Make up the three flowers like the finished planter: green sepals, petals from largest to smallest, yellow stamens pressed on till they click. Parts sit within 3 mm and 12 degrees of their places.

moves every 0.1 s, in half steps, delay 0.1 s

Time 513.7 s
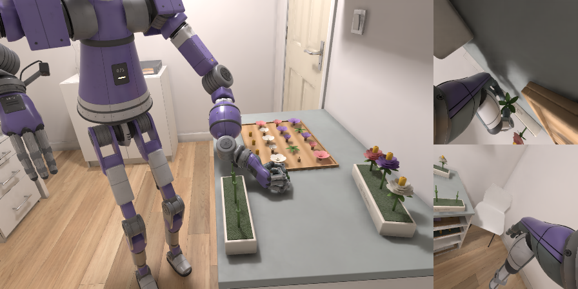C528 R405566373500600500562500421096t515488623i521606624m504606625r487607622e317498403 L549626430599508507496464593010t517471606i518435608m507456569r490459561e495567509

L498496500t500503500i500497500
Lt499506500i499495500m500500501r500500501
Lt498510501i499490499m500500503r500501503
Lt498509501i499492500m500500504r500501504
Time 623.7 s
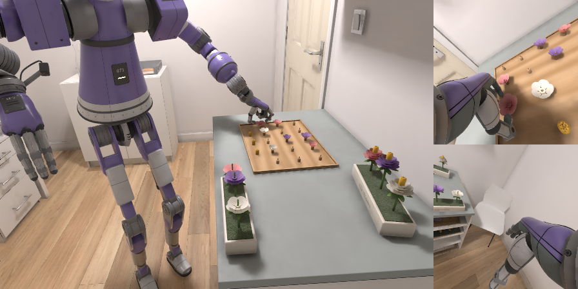C528 R405566373500600500562500421096t515488623i521606624m504606625r487607622e317498403 L540629541500600500403500477026t516482607i516424607m506456574r490460566e475539583

Lt501497500
Lt500501500i500501500
Lt499499499i500502499m500500497r500500498
Lr500500497
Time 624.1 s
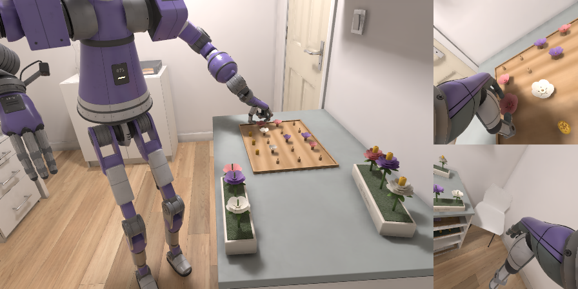C528 R405566373500600500562500421096t515488623i521606624m504606625r487607622e317498403 L540628541500600500403500477022t517480607i517429608m506456574r490460566e475539583

L500490500t500498499m500500497
L501476496t501498500i501503500m500500497r500500497
L496464483500506500500m500500497r500499498
L489456464500512500500i500503499e513472508
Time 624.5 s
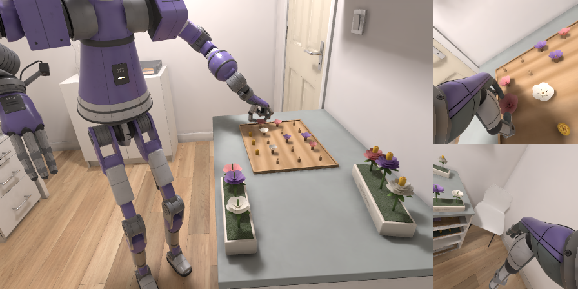C528 R405566373500600500562500421096t515488623i521606624m504606625r487607622e317498403 L541625540500600500403500477021t517479607i517429608m506456570r490460562e475537583

L481460437500522500500r500499499e522478501
L477468414500530500500e531486493
L472476401500534500500
L473478397500536500500
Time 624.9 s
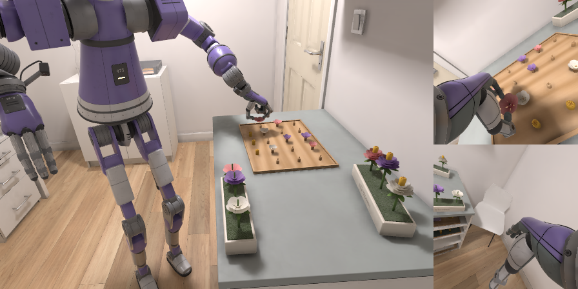C528 R405566373500600500562500421096t515488623i521606624m504606625r487607622e317498403 L536617525500600500400500495021t517479607i517429608m506456568r490459561e479533584

L471482397500538500500
L471484397500536500500e551506467
L471484399500536502500e552508461
L473482399500536502500e547514458
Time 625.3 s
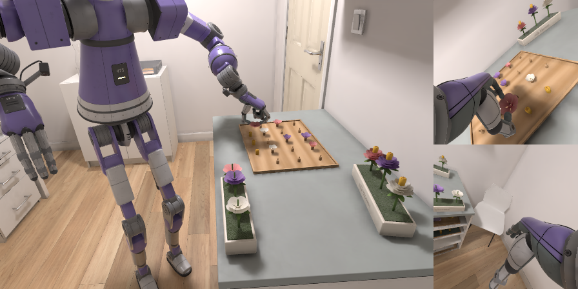C528 R405566373500600500562500421096t515488623i521606624m504606625r487607622e317498403 L530614503500600501402500521021t517479607i517429608m506456568r490459561e489535578

L473482399498536500500e535526455
L473484399498536500500
L471484397498536502500t499498499m500500499
L471484397500536502500i501504499r500500499
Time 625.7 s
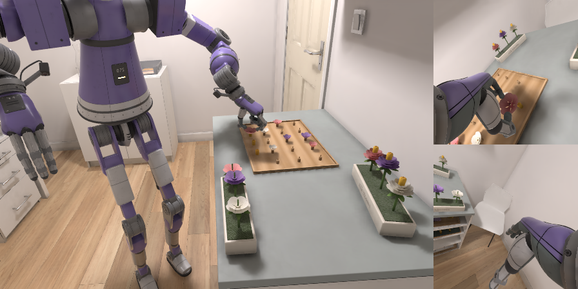C528 R405566373500600500562500421096t515488623i521606624m504606625r487607622e317498403 L525610485501600500410500543021t517479607i517429608m506456568r490459561e497540568

L471482397500536500500m500500499
L473482399498534500500m500500499
L471482397498536502500i500503499
L471482397498536502500i500504499
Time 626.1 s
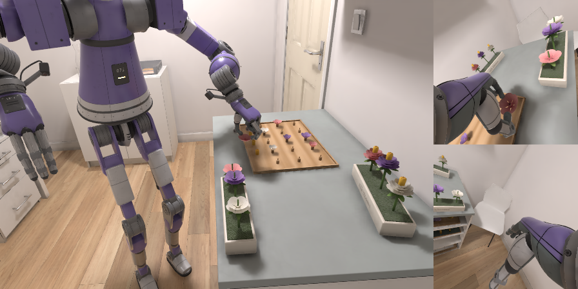C528 R405566373500600500562500421096t515488623i521606624m504606625r487607622e317498403 L518606460500600500426500568021t516479607i517429608m506456567r490459560e499551554

L471482397498536500500
L471484399500536500500r499500499
L472484401500536500500i501504498
L474486401498534500500
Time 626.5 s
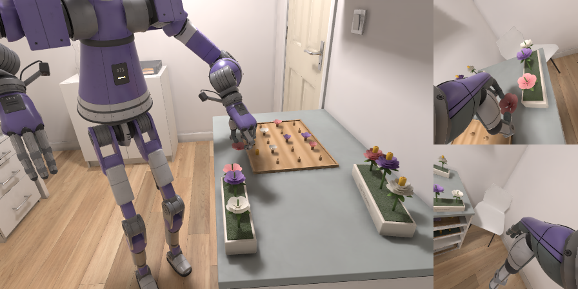C528 R405566373500600500562500421096t515488623i521606624m504606625r487607622e317498403 L511603438500600501447500585021t516478607i517429608m506456567r490459559e502558537

L478492418498528502500
L481500439500522502500
L489506464500512500500
L496510485498506500500t499499499i500503499
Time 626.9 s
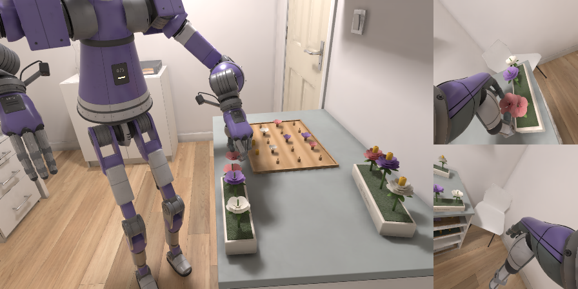C528 R405566373500600500562500421096t515488623i521606624m504606625r487607622e317498403 L507602422500600501465499594021t516479607i517429608m506456567r489459559e503561521

L501506496498502500500r500500501
L500502500m500500501
hold
hold
hold
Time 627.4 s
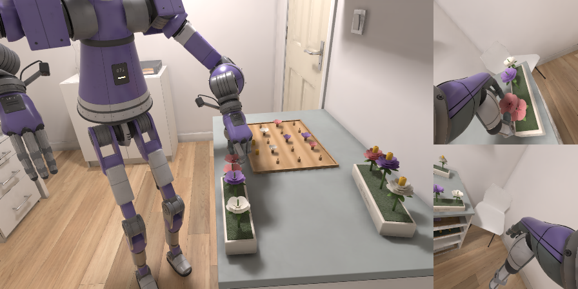C528 R405566373500600500562500421096t515488623i521606624m504606625r487607622e317498403 L506603421500600500466500594021t516479606i517429608m506456568r489459560e502561519

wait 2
L500502500
L498504500
L498508500
L498510500
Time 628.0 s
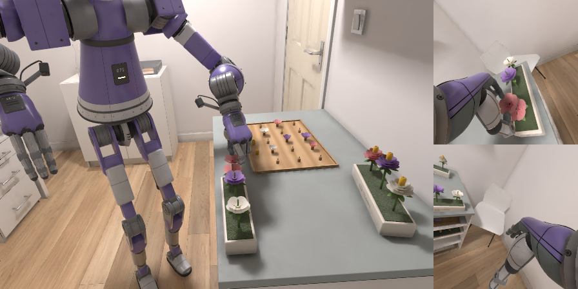C528 R405566373500600500562500421096t515488623i521606624m504606625r487607622e317498403 L506603421500600500466500594021t516479606i517429608m506456568r489459560e502561519

L500512500
L500512500
L500512500
L500512500
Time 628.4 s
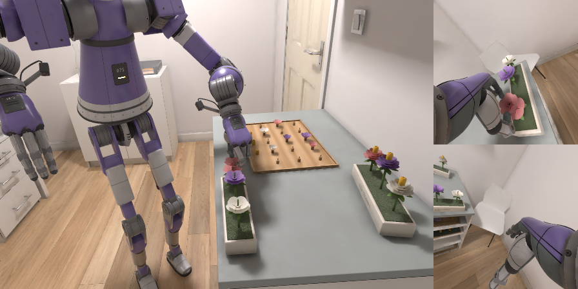C528 R405566373500600500562500421096t515488623i521606624m504606625r487607622e317498403 L506606421500600500466500594021t516478606i517429608m506456568r489459560e502562519

L500512500
L500512500
L500512500
L500512500
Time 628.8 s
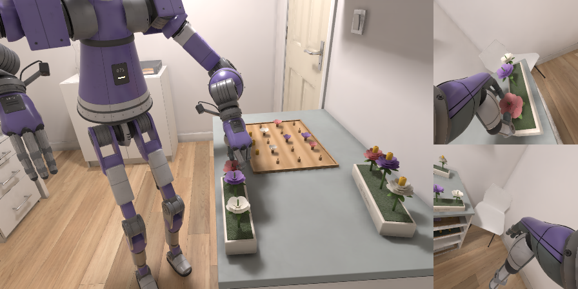C528 R405566373500600500562500421096t515488623i521606624m504606625r487607622e317498403 L506608421500600500466500594021t516478606i517429608m506456568r489459560e501563519

hold
hold
hold
Li500502499
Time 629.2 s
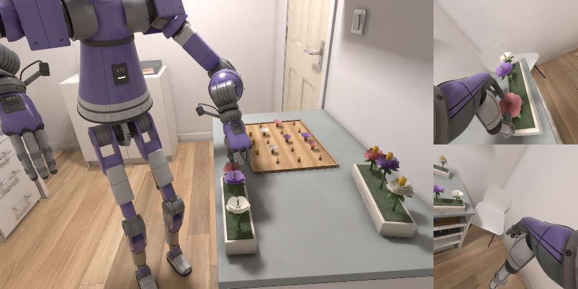C528 R405566373500600500562500421096t515488623i521606624m504606625r487607622e317498403 L506610421500600500466500594021t516478606i517429608m506456568r489459560e500563519

Lt500499500i500501500
Lt500501500i500499500
Lt500502500i500498500
Lt500503500i500497500
Lt499505501i499495500m500500502r500501502
Lt500503500m500500504r500501504
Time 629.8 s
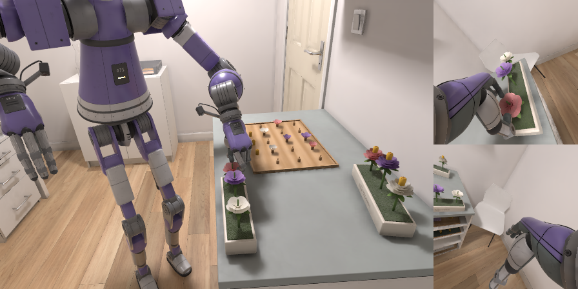C528 R405566373500600500562500421096t515488623i521606624m504606625r487607622e317498403 L506610421500600500466500594025t516481606i517426608m506456568r489459560e500563519

Lt500502500m500500505r500501505
hold
Lm500500502
L500494500m500500501r501500501
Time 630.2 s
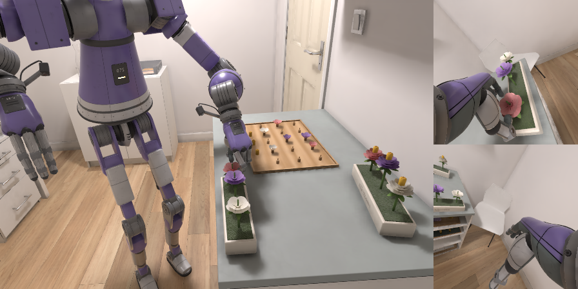C528 R405566373500600500562500421096t515488623i521606624m504606625r487607622e317498403 L506610421500600500466500594029t516484607i516423608m506456573r489460565e500563519

L501478504498498500500m500500501
L507468519498492500500
L514474543500482500500e511488536
L524486566502472500500t500499500i500502499
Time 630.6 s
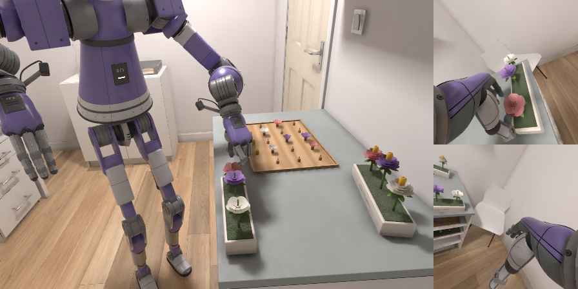C528 R405566373500600500562500421096t515488623i521606624m504606625r487607622e317498403 L507605424500600499462501592029t516484607i516423608m506456574r490460566e501562521

L528500581502466500500t501496500i501504499m500500499r500500499
L532510586500462500500t500499500i500501500m499500500r499500500
L532516586500462500500r500500501
L530518585500464500500t500501500m500500501r500500501
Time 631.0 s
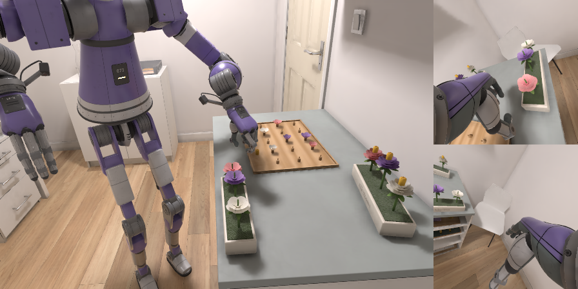C528 R405566373500600500562500421096t515488623i521606624m504606625r487607622e317498403 L513605441500600499439501580026t516482607i516425607m506456574r490460565e501560535

L530518585500464500500
L531518590502462500500
L531516588502462500500
L531518588502462500500e490472555
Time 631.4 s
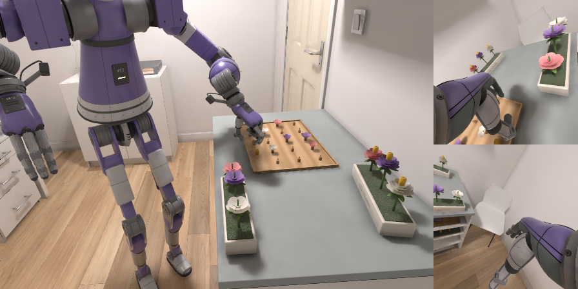C528 R405566373500600500562500421096t515488623i521606624m504606625r487607622e317498403 L520609459500600499420500560027t516482607i516425608m506456574r490460566e498556549

L531518588500462500500
L531518588500462500500
L531518590502462498500
L531518588502464498500
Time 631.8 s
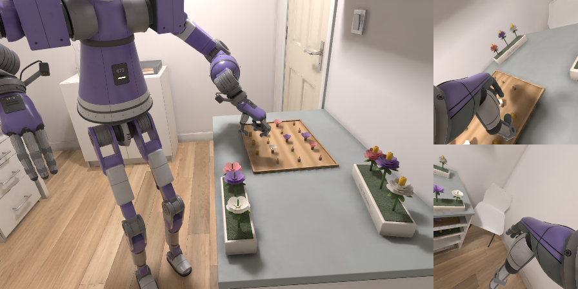C528 R405566373500600500562500421096t515488623i521606624m504606625r487607622e317498403 L527613478500600499407500536027t516482607i516425608m506456574r490460566e495550560

L532518586502464500500
L533518590500462500500e485476534
L531518588500462500500e483480530
L531518588502462500500e480486525
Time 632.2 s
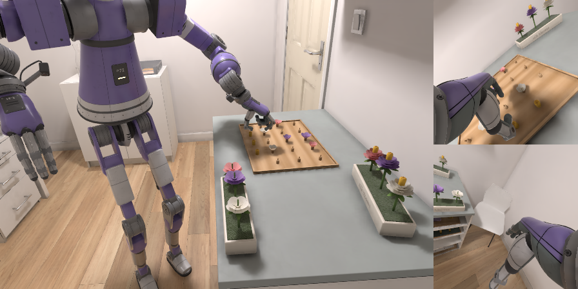C528 R405566373500600500562500421096t515488623i521606624m504606625r487607622e317498403 L534616497500600499400500510027t516482607i516425608m506456574r490460566e491545569

L531518588502462500500e476492523
L528522581502466500500e477498517
L522524568500470500500e480504511
L517520547500478498500
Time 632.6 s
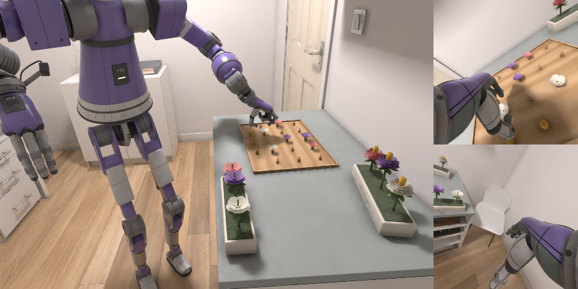C528 R405566373500600500562500421096t515488623i521606624m504606625r487607622e317499403 L540621514499600500401499483027t516482607i516425608m506456574r490460566e487543574

L508518526
L504512511502496500500
hold
hold
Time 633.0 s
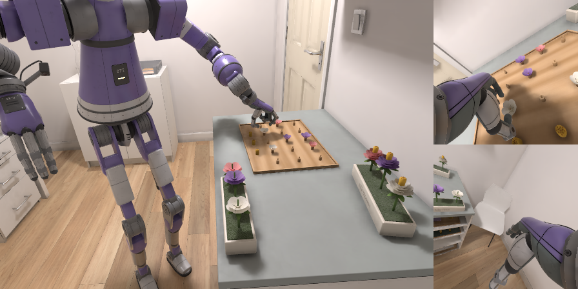C528 R405566373500600500562500421096t515488623i521606624m504606625r487607622e317498403 L542624519500600500403500475027t516482607i516425608m506456574r490460566e485544574

hold
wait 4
L502510502
L502522502
L502522502
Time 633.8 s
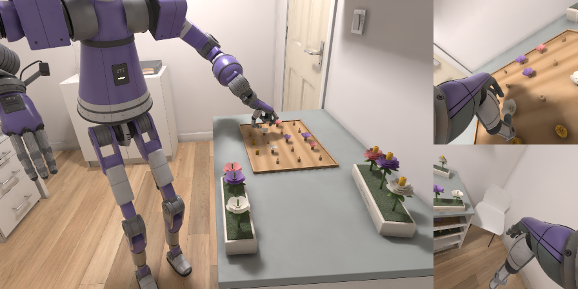C528 R405566373500600500562500421096t515488623i521606624m504606625r487607622e317498403 L542625520500600500403500475027t516482607i516425608m506456574r490460566e485545574

L502514500
L500508500
hold
hold
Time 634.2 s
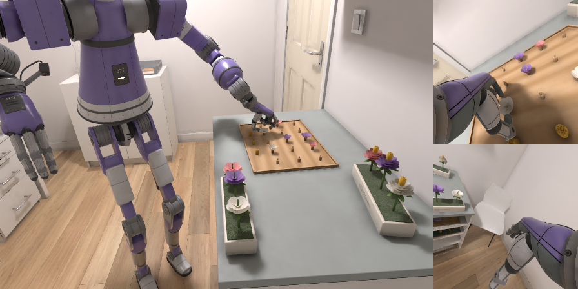C528 R405566373500600500562500421096t515488623i521606624m504606625r487607622e317498403 L542628520500600500403500476027t516482607i516425608m506456574r490460566e484547573

Lt500497500i500503500
Lt501494500i501505500
Li501505500
Li501505500
Lt500501499i500502499m500500499
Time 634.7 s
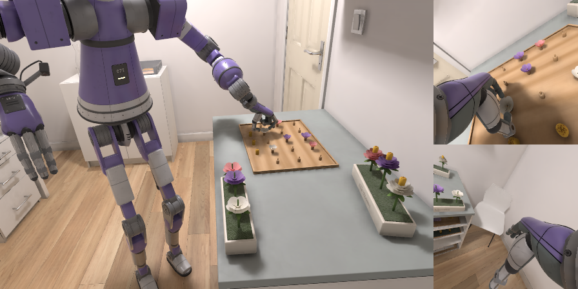C528 R405566373500600500562500421096t515488623i521606624m504606625r487607622e317498403 L542628520500600500403500475022t517479607i517428608m506456574r490460566e484547573

Lt499500499i500503499m500500497r500500497
L500498500i500502499
L500488500t500496499i500503499m500500497r500500497
L500476498m500500497r500500497
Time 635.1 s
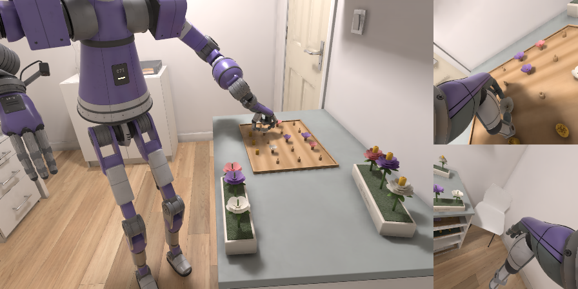C528 R405566373500600500562500421096t515488623i521606624m504606625r487607622e317498403 L542628520500600500403500475021t516479606i517430607m506456572r490460563e484547573

L497462481500502500500m500500497r500500497e511482506
L490454460500506500500m500500497e518484499
L484456433500512500500i500504499m500500497r500499498e523500483
L479464410500516500500e525520467
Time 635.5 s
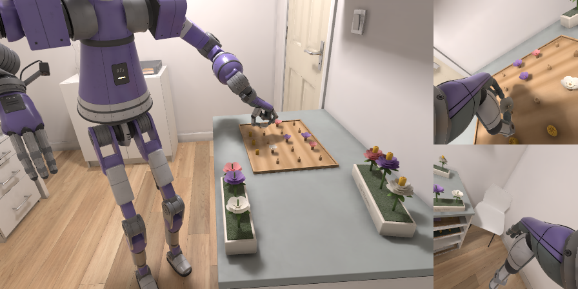C528 R405566373500600500562500421096t515488623i521606624m504606625r487607622e317499403 L541620514500600500402500478020t517478606i517429607m506456568r490460560e486544574

L475470395500518500500e527534454
L474476393500518500500e522542445
L474476393498518500500e517546438
L473478397498518500500e514546433
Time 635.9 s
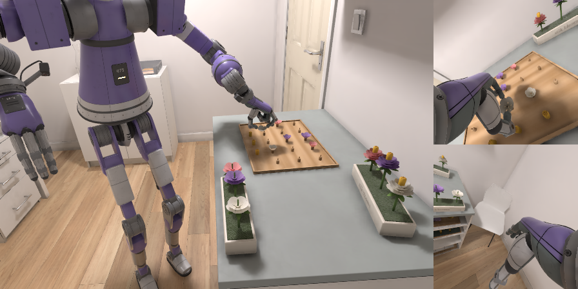C528 R405566373500600500562500421096t515488623i521606624m504606625r487607622e317499403 L535613493500600500400500491020t517478606i517429608m506456566r490459559e491550564

L473478395500518500500e513546427
L475478395500516500500e512542421
L475478395500518502500
L473478395500518502500
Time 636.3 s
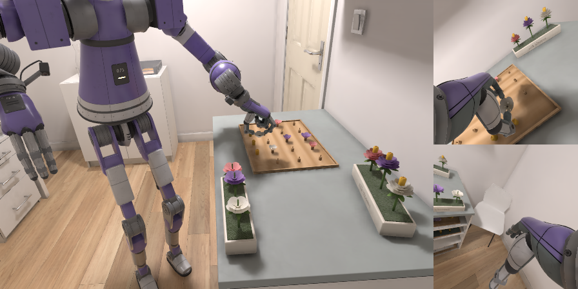C528 R405566373500600500562500421096t515488623i521606624m504606625r487607622e317499403 L530609473500600500400500502020t517478606i517429608m506456566r490459559e494560549

L473478395498518500500
L475478397498518500500
L475478397500518500500
L473478395500518500500
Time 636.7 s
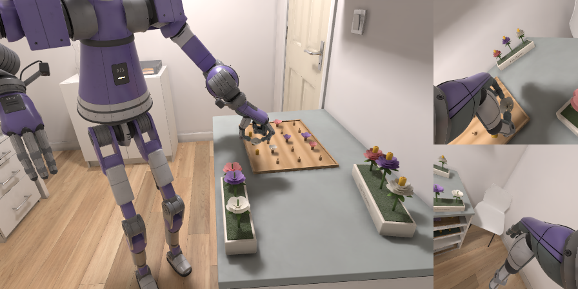C528 R405566373500600500562500421096t515488623i521606624m504606625r487607622e317499403 L524604448500600500401500517020t517478606i517429608m506456566r490459559e495566530

L473478395498516500500e502502407
L475478395498516500500
L475478399500518500500
L475478397500518500500
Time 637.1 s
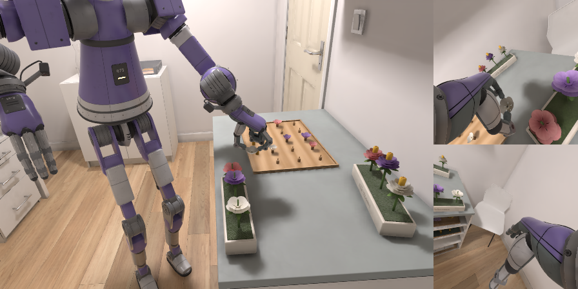C528 R405566373500600500562500421096t515488623i521606624m504606625r487607622e317499403 L518599426500600500404500529020t517478606i517429608m506456566r490459559e495567510

L473478395498518500500
L474478393498518500500
L473480395500518500500
L475484397500518502500
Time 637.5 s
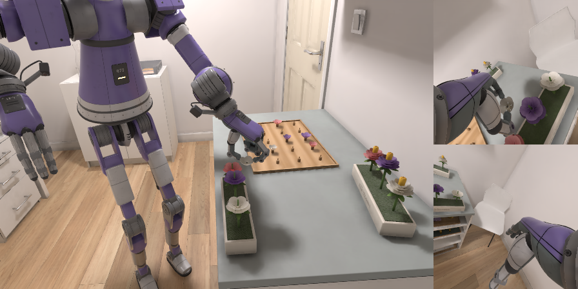C528 R405566373500600500562500421096t515488623i521606624m504606625r487607622e317499403 L513595403500600500409500542020t517478606i517429608m506456566r490459559e492564490

L473490395498518502500e480460416
L475498399498516500500e475456421
L478512416498514500500
L485524441498510500500
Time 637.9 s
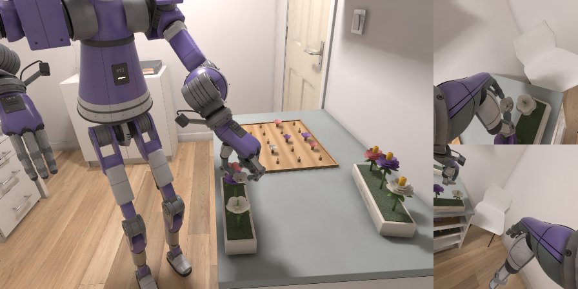C528 R405566373500600500562500421096t515488623i521606624m504606625r487607622e317499403 L507593381500600501415499553020t517478606i517429608m506456566r490459559e487555472

L493526469498506500500
L498520488
hold
hold
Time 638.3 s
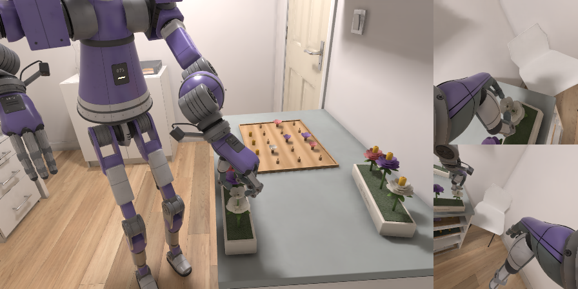C528 R405566373500600500562500421096t515488623i521606624m504606625r487607622e317499403 L505598375500600500417500556020t517478606i517429608m506456566r490459559e483552465

hold
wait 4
L500502502
L500506502
L500508502
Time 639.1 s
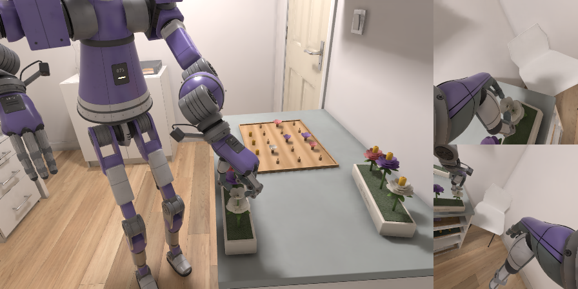C528 R405566373500600500562500421096t515488623i521606624m504606625r487607622e317499403 L505598376500600500417500556020t517478606i517429608m506456566r490459559e483552465

L500510500
L500512500
L500512500
L500512500
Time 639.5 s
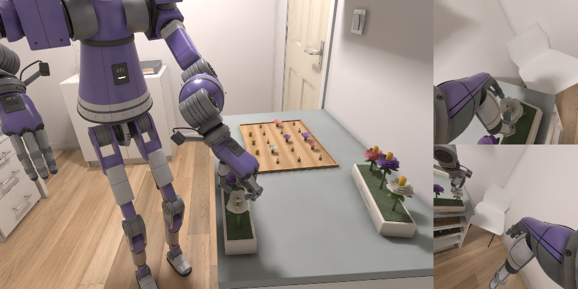C528 R405566373500600500562500421096t515488623i521606624m504606625r487607622e317499403 L505600376500600500417500556020t517478606i517429608m506456566r490459559e482553466

L500512500
L500510500
L500510500
L500510500
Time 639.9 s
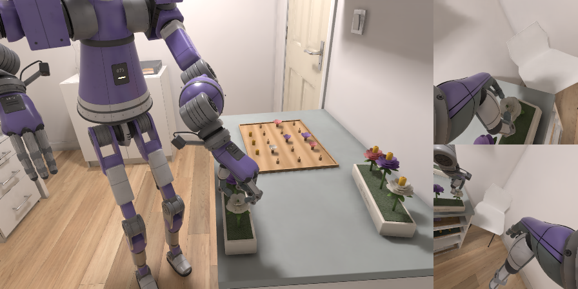C528 R405566373500600500562500421096t515488623i521606624m504606625r487607622e317499403 L505603376500600500417500556020t517478606i517429608m506456566r490459559e482553466

L500508500
hold
hold
Lt500499500
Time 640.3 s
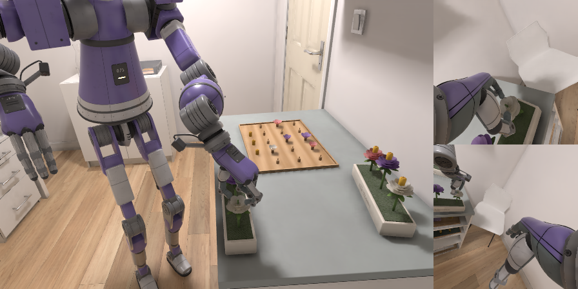C528 R405566373500600500562500421096t515488623i521606624m504606625r487607622e317499403 L505604376500600500417500556020t517478606i517429608m506456566r490459559e481553466

Li500501500
Lt500501500i500499500
hold
Lt500503500i500498500
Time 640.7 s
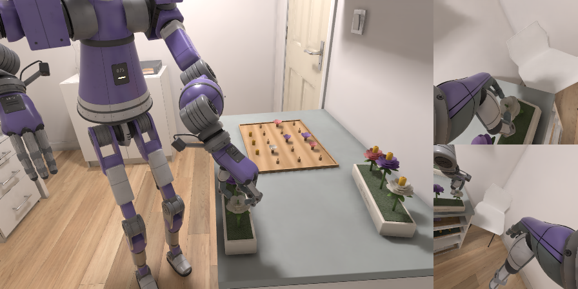C528 R405566373500600500562500421096t515488623i521606624m504606625r487607622e317499403 L505604376500600500417500556021t517478606i517429608m506456566r490459559e481553466

Lt500503500i500497500
Lt499503500i499496500
Lm500500504r500501503
L500496500m500500506r500501505
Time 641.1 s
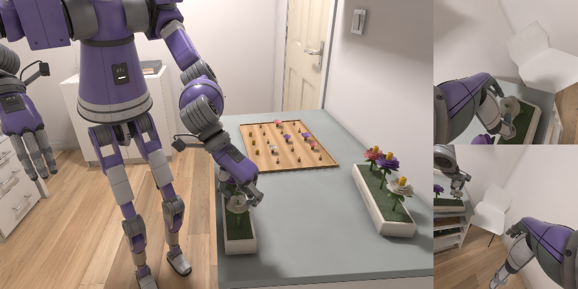C528 R405566373500600500562500421096t515488623i521606624m504606625r487607622e317499403 L505604376500600500417500556026t516482606i516425608m506456566r490459559e481553466

L502482502m500500506r500501505
L505464507m500500504r500500504
L518456529
L534458556500498500500
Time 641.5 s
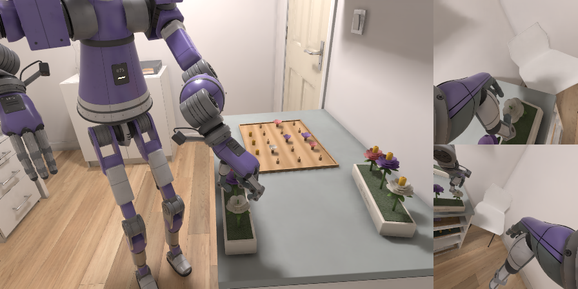C528 R405566373500600500562500421096t515488623i521606624m504606625r487607622e317499403 L506599377500600500417500556027t516482606i516424608m506457573r490460565e483553466

L549478580e552524572
Re502494498 L555496591e552524585
L558514600502498500500e547526594
L558520598
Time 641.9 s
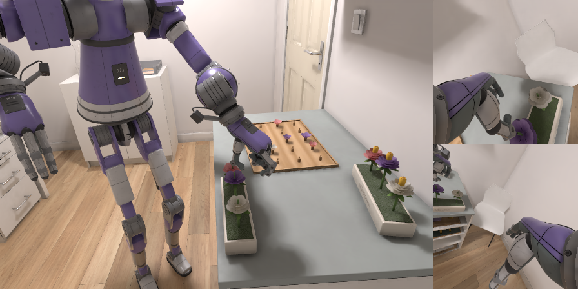C528 R405566373500600500562500421096t515488623i521606624m504606625r487607622e317499403 L517595394500600499417501555027t516482606i516424608m506457574r490460566e492558480

L559522596
L559522596500498500500
L557524595
L557524595500498500500
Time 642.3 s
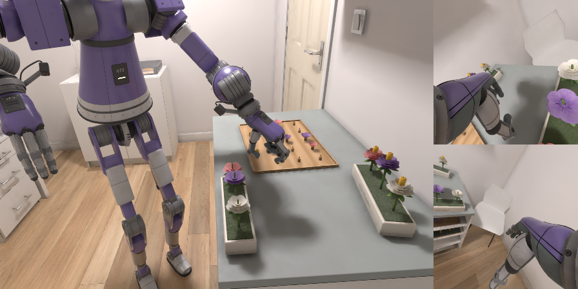C528 R405566373500600500562500421096t515488623i521606624m504606625r487607622e317498403 L529600414500600500416501554027t516482606i516424608m506457574r490460566e499562500

L559522596500496500500e523488590
L559522594
L560524598
L557524595500498502500
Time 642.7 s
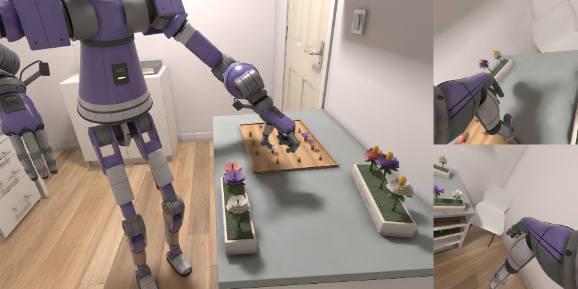C528 R405566373500600500562500421096t515488623i521606624m504606625r487607622e317498403 L541605435500600499415501552027t516482606i516424608m506457574r490460566e504560520

L557522595
L557522595502498500500
L558524598
L559524594500498500500
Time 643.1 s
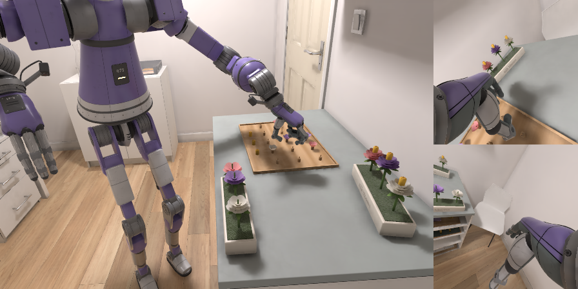C528 R405566373500600500562500421096t515488623i521606624m504606625r487607622e317498403 L554610455500600500414500551027t516482606i516424608m506457574r490460566e506554537

L559522594e506458555
L557522595500496500500e507456550
L558522598
L555524595
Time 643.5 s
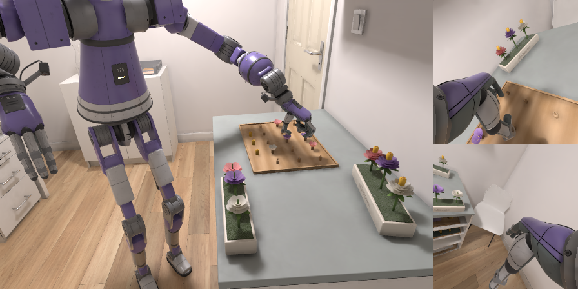C528 R405566373500600500562500421096t515488623i521606624m504606625r487607622e317498403 L566614475500600500413500550027t516482606i516424608m506457574r490460566e507546549

L559524596500498500500
L557526593
L549526580500498498500
L537524564500498498500
